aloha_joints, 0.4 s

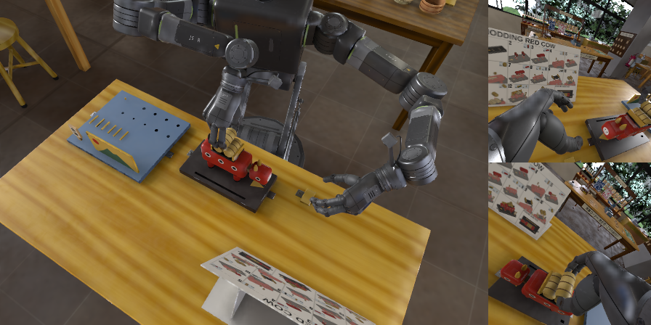R joints 126 11 -96 99 80 -92 101, 493 28 178, 0 1 -100, 97 -24 0, 45, tips 16 14 124, 24 74 125, 6 74 125, -10 43 56, -22 41 51. L joints 84 66 -64 77 130 -63 8, 566 304 155, -18 -77 -61, -98 22 1, 58, tips 15 -10 124, 24 -83 125, 6 -83 125, -10 -40 66, -22 -39 60. Torso joints 187. Base. Camera 1017 228 900, -53 -15 -83, -29 96 1
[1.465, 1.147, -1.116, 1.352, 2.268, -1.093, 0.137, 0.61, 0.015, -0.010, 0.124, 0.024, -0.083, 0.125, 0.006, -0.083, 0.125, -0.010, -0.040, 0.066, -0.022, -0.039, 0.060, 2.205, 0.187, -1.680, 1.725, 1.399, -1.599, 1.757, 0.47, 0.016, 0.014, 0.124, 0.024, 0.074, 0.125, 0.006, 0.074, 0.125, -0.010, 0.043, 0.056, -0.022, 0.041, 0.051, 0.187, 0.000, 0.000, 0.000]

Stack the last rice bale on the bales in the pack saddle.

[1.465, 1.147, -1.116, 1.352, 2.268, -1.094, 0.136, 0.60, 0.015, -0.011, 0.124, 0.024, -0.083, 0.125, 0.006, -0.083, 0.125, -0.010, -0.040, 0.065, -0.022, -0.039, 0.060, 2.199, 0.177, -1.686, 1.712, 1.407, -1.614, 1.771, 0.32, 0.017, 0.027, 0.123, 0.023, 0.067, 0.124, 0.006, 0.069, 0.124, -0.010, 0.043, 0.056, -0.021, 0.041, 0.051, 0.187, 0.000, 0.000, 0.000]
